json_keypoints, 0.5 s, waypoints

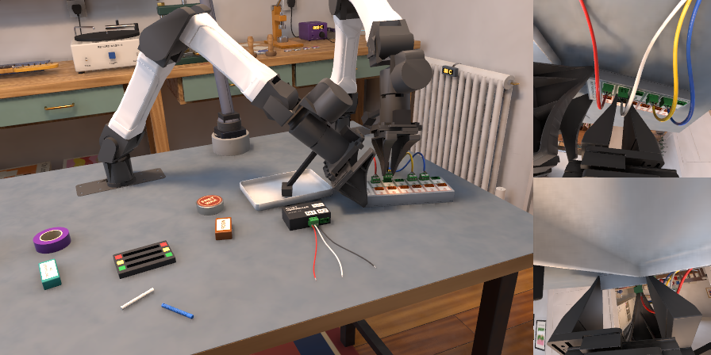R 415 117 14, 31 69 -66, -92 40 -1, 70. L 416 189 50, 33 -20 -92, 38 92 -6, 14. Camera 1099 -375 431, -84 36 -41, 42 91 -5
{"right": {"points": [377.2, 35.1, 92.7, 455.7, 99.4, 14.4, 373.4, 135.5, 13.1]}, "left": {"points": [375.8, 212.6, 161.0, 422.4, 204.7, 49.3, 409.2, 172.9, 51.4]}}

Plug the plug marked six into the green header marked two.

{"right": {"points": [372.7, 39.4, 92.5, 445.7, 106.8, 14.2, 372.3, 137.9, 13.1]}, "left": {"points": [375.6, 212.0, 162.6, 415.2, 204.4, 48.9, 406.0, 181.9, 49.8]}}
